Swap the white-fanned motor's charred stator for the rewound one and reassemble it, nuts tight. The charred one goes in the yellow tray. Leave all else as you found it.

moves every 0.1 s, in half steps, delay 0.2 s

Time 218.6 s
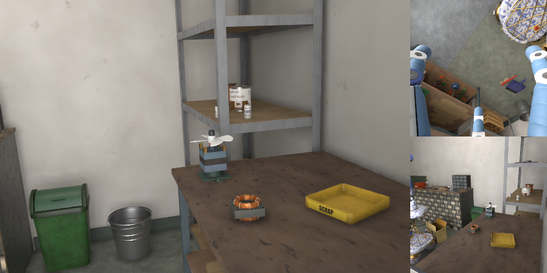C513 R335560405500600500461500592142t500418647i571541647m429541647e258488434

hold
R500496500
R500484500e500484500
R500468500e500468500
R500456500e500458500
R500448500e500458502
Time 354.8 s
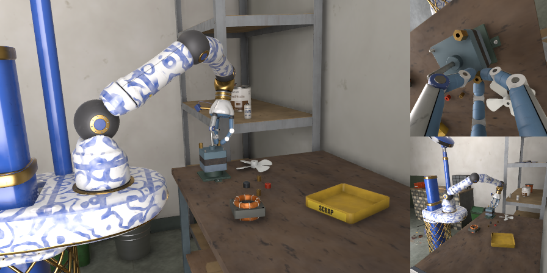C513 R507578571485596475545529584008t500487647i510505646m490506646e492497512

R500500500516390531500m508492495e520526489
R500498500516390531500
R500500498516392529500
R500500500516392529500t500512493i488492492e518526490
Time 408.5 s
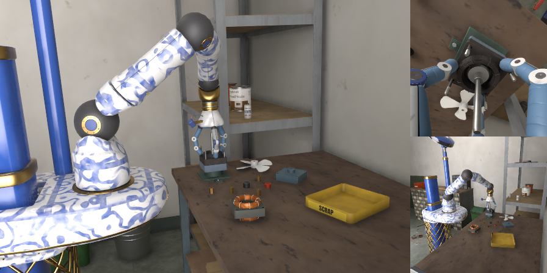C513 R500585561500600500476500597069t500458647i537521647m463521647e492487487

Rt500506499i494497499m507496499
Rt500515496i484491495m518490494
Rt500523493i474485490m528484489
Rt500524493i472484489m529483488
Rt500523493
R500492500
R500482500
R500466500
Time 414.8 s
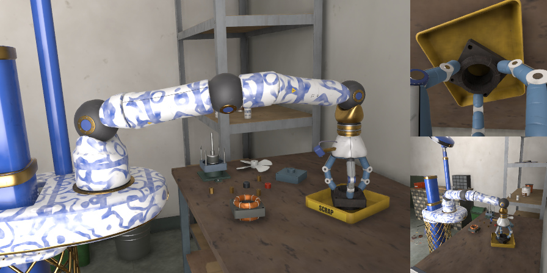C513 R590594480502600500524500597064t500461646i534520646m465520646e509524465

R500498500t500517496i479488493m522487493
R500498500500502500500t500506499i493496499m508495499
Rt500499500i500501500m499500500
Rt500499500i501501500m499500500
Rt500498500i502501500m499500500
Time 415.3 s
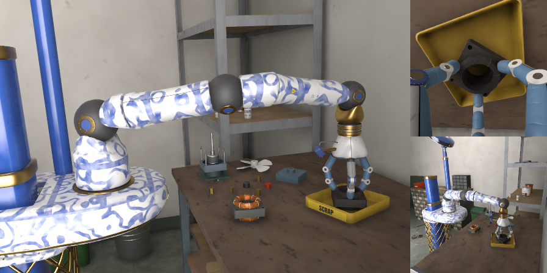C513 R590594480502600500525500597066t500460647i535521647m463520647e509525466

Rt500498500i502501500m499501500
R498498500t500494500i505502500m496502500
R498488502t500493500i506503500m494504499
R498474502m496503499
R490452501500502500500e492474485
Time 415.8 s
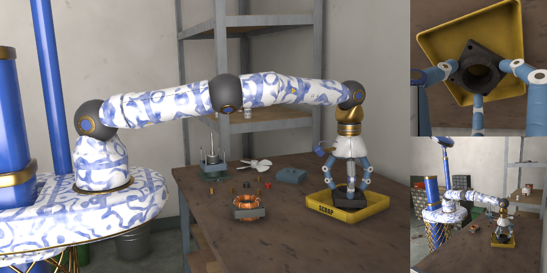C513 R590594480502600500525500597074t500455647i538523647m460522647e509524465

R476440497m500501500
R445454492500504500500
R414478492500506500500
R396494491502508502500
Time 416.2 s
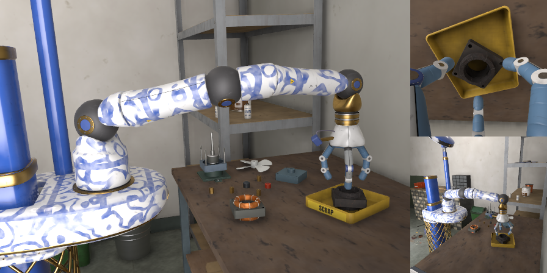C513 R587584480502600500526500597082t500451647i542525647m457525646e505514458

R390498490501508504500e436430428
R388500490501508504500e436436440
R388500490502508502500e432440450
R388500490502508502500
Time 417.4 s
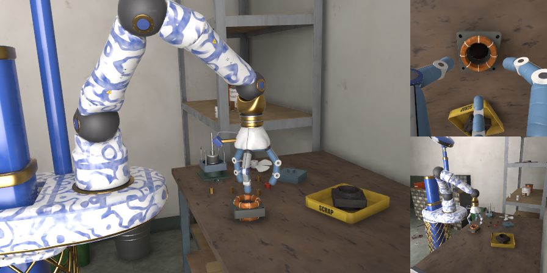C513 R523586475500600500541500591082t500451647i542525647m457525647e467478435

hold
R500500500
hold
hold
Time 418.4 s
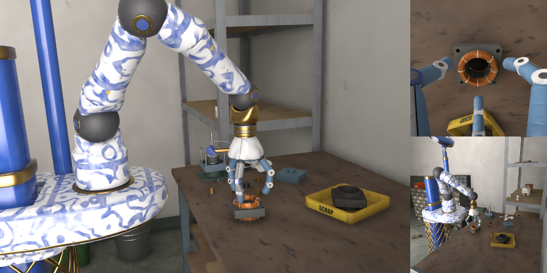C513 R522590475500600500541500591082t500451647i542525647m457525647e469480435

hold
R500508500
R500518500
R498524498
R498522500
hold
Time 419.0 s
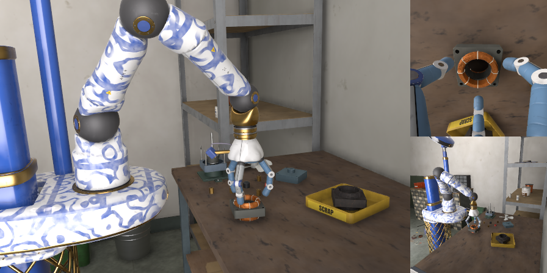C513 R522593475500600500541500591082t500451647i542525647m457525647e470481435

R500504500
hold
hold
Rt500503500i498498500m502499500
Rt500505500i496497500m504497500
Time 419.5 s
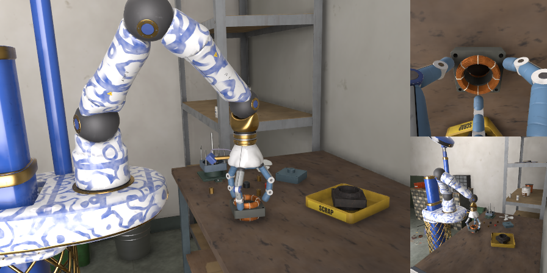C513 R521595475500600500541500591082t500451647i542524647m457525647e471482435

Rt500505500
Rt500505500i496498500m504497500
Rt500505500i496498500m504498500
Rt500505500i496498500m505498500
Rt500501500i496498500m505498500
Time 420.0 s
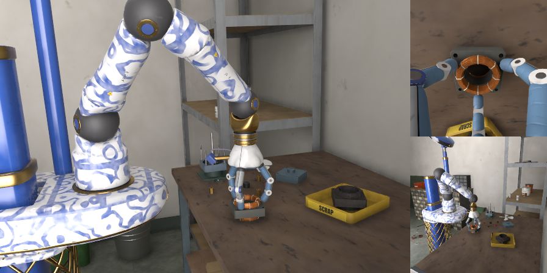C513 R521595475500600500541500591070t500457647i537522647m462522647e471481435

Rt500499500i496497500m501500500
Rt500505499i494497499m506497499
Rt500515497i484491496m516490496
Rt500523493i475486490m526484490
Rt500524493i472484489m528483489
R500496500
R502486500i474485489
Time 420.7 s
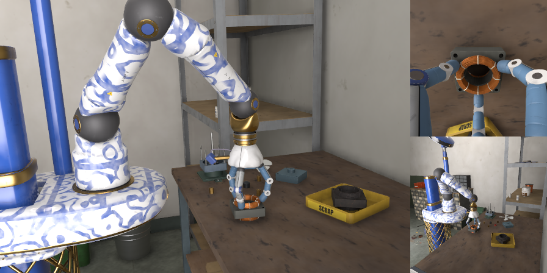C513 R521595475500600500541500591064t500460646i534519646m465521646e471482435

R502470502e484492498
R497444510m527482489e471480502
R493424521
R489410547500498500500
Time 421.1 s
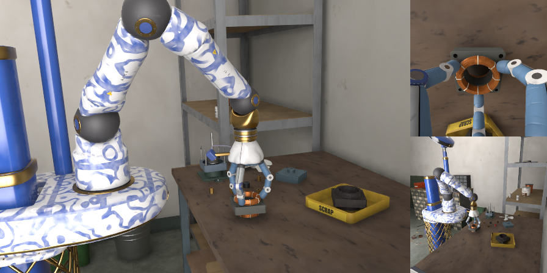C513 R521590475500600500542500591063t500460646i533519646m465521646e468480435

R484414570500496500500
R479432588500494500500e494474540
R476450598
R475456602502496500500
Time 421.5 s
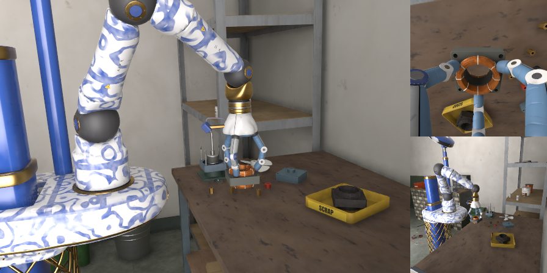C513 R518573489500600499539500592063t500460646i533519646m465521646e463472442

R475458603502494500500
R475458603500494500500
R477458604500494500500e521494552
R475458603502494500500
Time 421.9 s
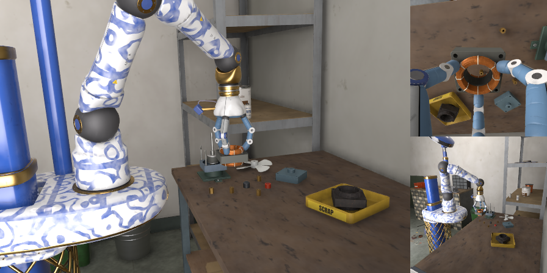C513 R513565510500600499536501593063t500460646i533519646m465521646e466468453

R475458602502496500500
R475458602502496500500
R475456603502494500500
R475456602502494500500e526510560
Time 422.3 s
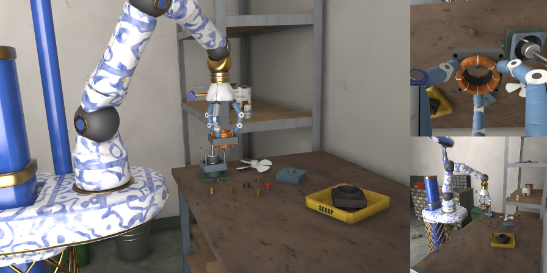C513 R508557532500600500533501595063t500460646i533519646m465521646e470468465

R475460602m527481489e527514563
R476474598500496498500e529518567
R480494586500494498500e525520562
R486526553
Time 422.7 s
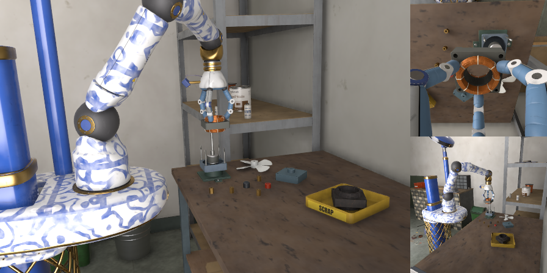C513 R502550554500600499529501596063t500460646i533519646m464520646e476470479

R495554520
R500568500
R500566498
R498550498
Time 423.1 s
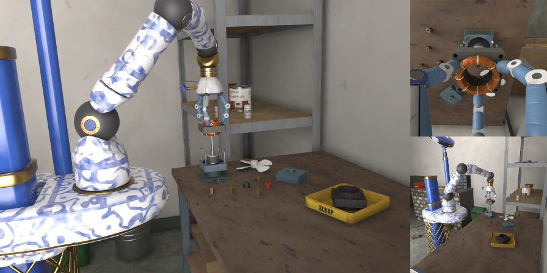C513 R501561561500600499528501596063t500460646i533519646m464520646e481475485

R498530498
R498512498
hold
R500494498
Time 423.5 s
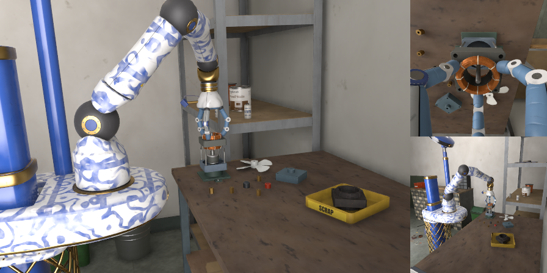C513 R500569561500600500528500596063t500460646i533519646m464520646e483477487

hold
hold
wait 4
R498500500
R496506499498498498500i475485490m527480489
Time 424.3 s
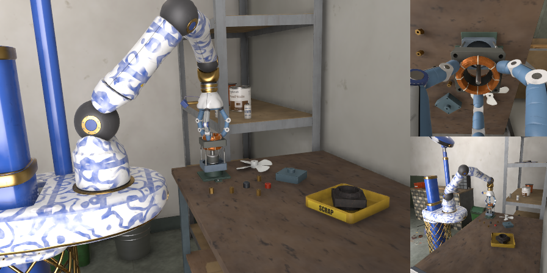C513 R501569561500600500528500596063t500460646i533519646m464520646e483477487

R496510499
R498510500
R500514500
R500522500
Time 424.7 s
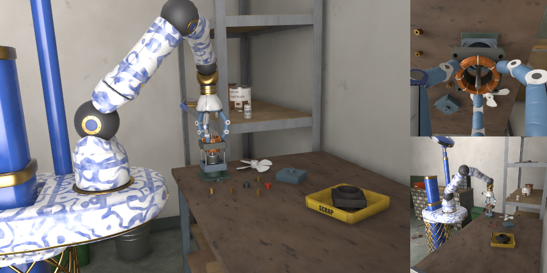C513 R500572561501600499527501596063t500460646i533519646m464520646e484477488

R500530500e518516505
R498532500e520518505
R500532498e513514508
R498530498
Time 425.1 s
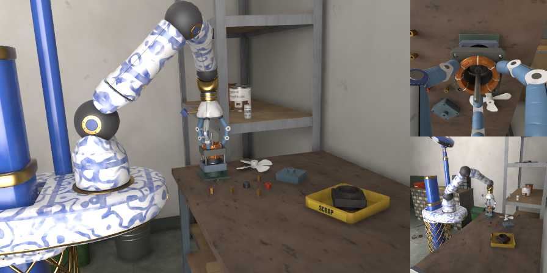C513 R500579561501600499527501596063t500460646i533519646m464520647e487480489

R500522500
R500512500
hold
R498496498
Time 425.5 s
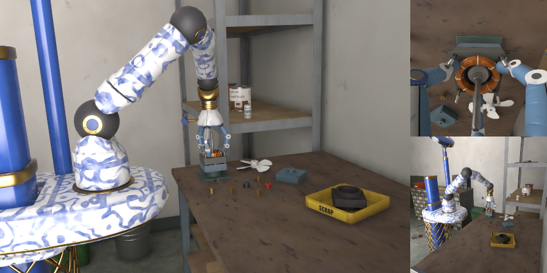C513 R500585561501600499527501596063t500460646i533519646m464520647e489483491

hold
hold
R500500500500498500500t500512497i487492496m515490496
Rt500501500i499500500m500500501
R500498500t500499500i501500500m499501500
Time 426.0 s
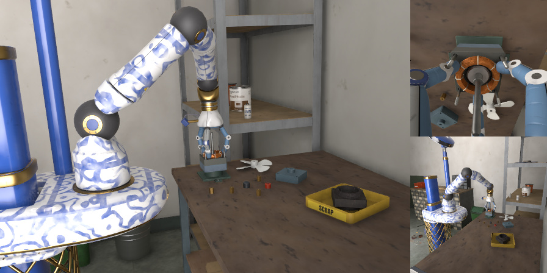C513 R500585561501600499526501597064t500460646i532519646m463520647e489483490

Rt500499500i502500500m499501500
Rt500499500i502501500m499501500
R500498500t500498500i502501500m498501500
R500490500t500494500i506504500m496503500
R500476500i506503500
R500458498t500497500m499502499
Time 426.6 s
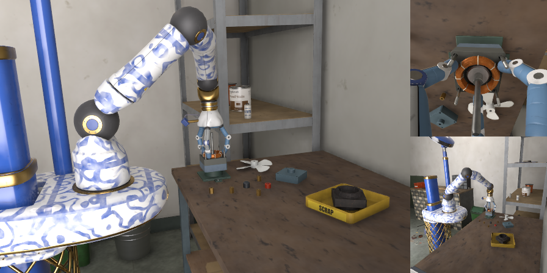C513 R500585561501600499526501597070t500456647i536521646m461521647e488482490

R498442498
R500430500
R500428502
R500442500e486486488
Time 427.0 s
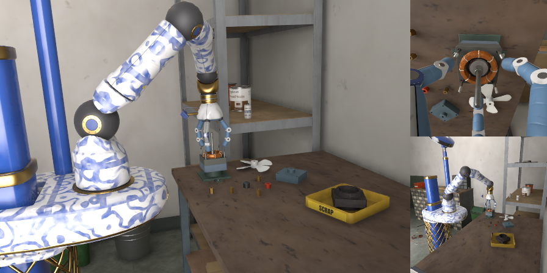C513 R500575561501600499526500597079t500452647i541523646m459524646e484477488

R500460500
R500480500
hold
hold
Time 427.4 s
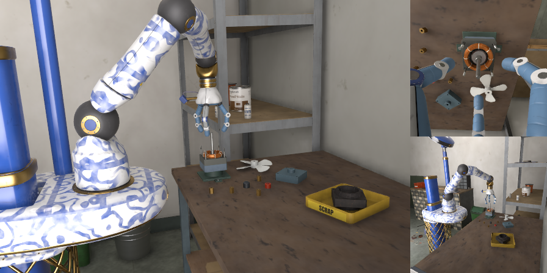C513 R500564561501600499526500597079t500452647i541523646m459524646e481475486

hold
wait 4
R502484500t500506500i495497500m505497500
R508470499500498500500t500511500i490495500m510494500
R534474491500490500500t500512500i490494500m510494500
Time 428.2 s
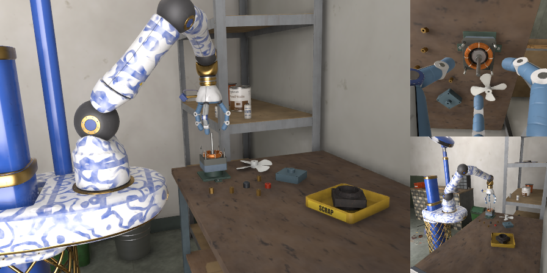C513 R500563561501600499526501597078t500452647i541523646m459524646e481475486

R563490483500482500500t500512500i490494500m510494500
R588512476500476502500t500512500i490494500m510494500
R596530476500472502500t500503499i497498499m503498499e552550487
R601540474500472500500t500510497i488493496m512493496e554556490
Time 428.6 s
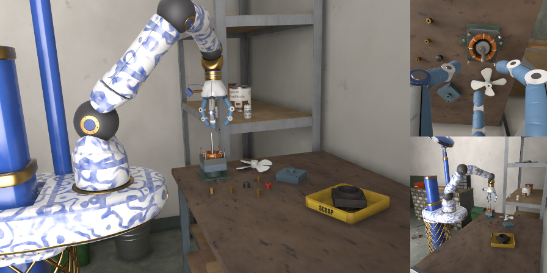C513 R509559558501600499517501599053t500466647i530517646m470517646e485478483

R601542474500472498500t500503500i498499500m502499500e548554493
R601540474500472498500t500504499i496498499m504498499e543556496
R601540474500472500500t500510497i488493496m511494496
R601542474500472500500t500500501i501500501m499501501
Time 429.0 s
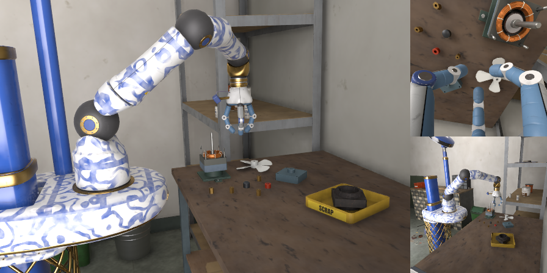C513 R530568553500600499496500600035t500475645i522513645m478513645e496490482

R598540476500470498500t500506499i492496498m508495498
R598542476500472498500t500494503i507504504m494503504
R594546477500474498500
R576560481500478498500
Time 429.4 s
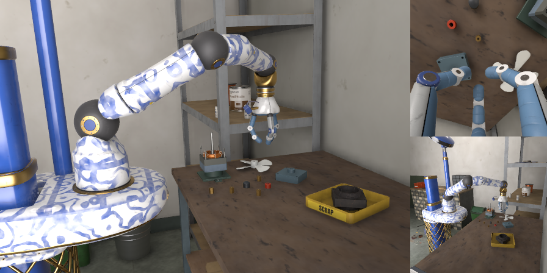C513 R551576547499600500475500597025t500479645i517510644m482510644e503504484

R552568487500484498500m497502501
R529562494t500499500
R512546500e508530499
R502522500
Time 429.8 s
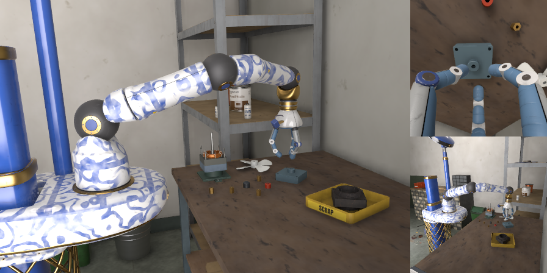C513 R566589543499600499462500593036t500474647i523513647m478513647e507516489

hold
R500500500500500498500
hold
hold
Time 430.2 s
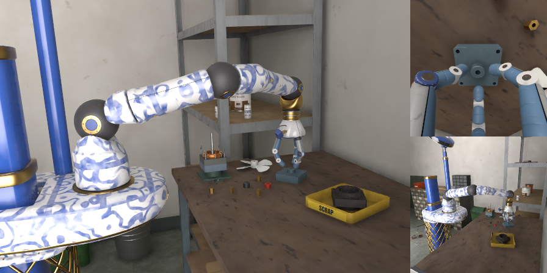C513 R566594544500600500462500593037t500474647i523513647m477513647e508518488

R500508500
R500516500
R500520500
R500520498
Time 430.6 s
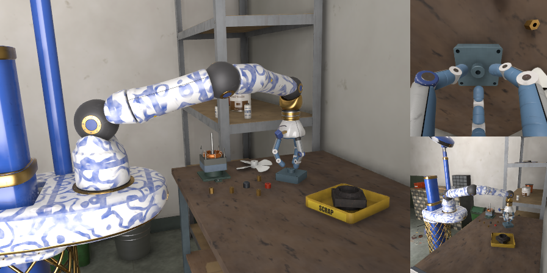C513 R566595544500600500462500593037t500474647i523513647m477513647e508518488

hold
R500504500
hold
hold
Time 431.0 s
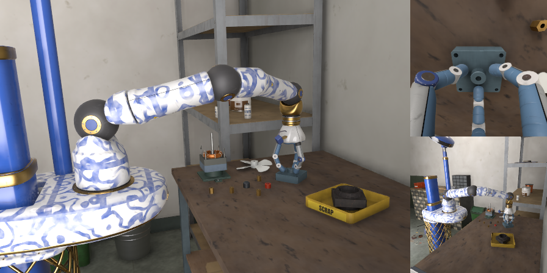C513 R566598543500600500462500593037t500474647i523513647m477513647e509520488

Rt500503500i497498500m503498500
Rt500505500i495497500m505497500
Rt500505500
Rt500505500i495497500m505497500
Rt500505500i495497500m505497500
Rt500505500i495497500m505497500
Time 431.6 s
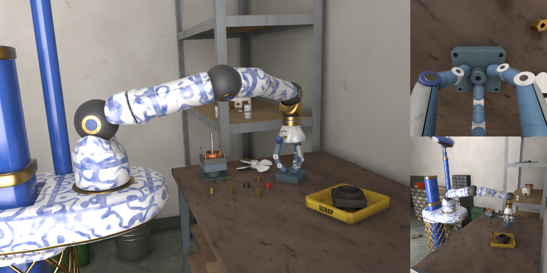C513 R567598543500600500462500593027t500478647i519511647m481511647e509520488

Rt500503500i494497500m501499500
Rt500503499i495497498m505497498
Rt500509495i488493493m513493493
Rt500513493i485491490m517490490
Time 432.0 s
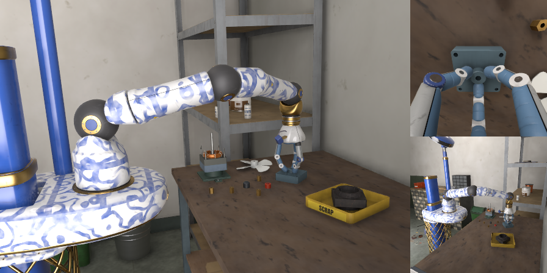C513 R566598543500600500462500593020t500481647i515509648m484509648e509520488

R500498500t500512494
R500486500m515491492
R496472499
R488450502500496500500
R473430506500490500500
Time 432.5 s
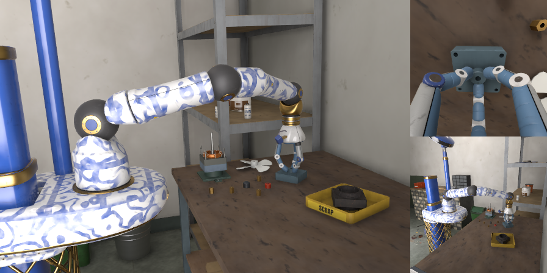C513 R567597544500600500462500593018t500482646i514508647m485509647e508518488

R450422513500480500500t500513494i484490491m517490490
R427426518500470500500t500515493i482489489m519489489e480440471
R414434522500466502500t500516492i481488488m521488487
R408438523500464502500
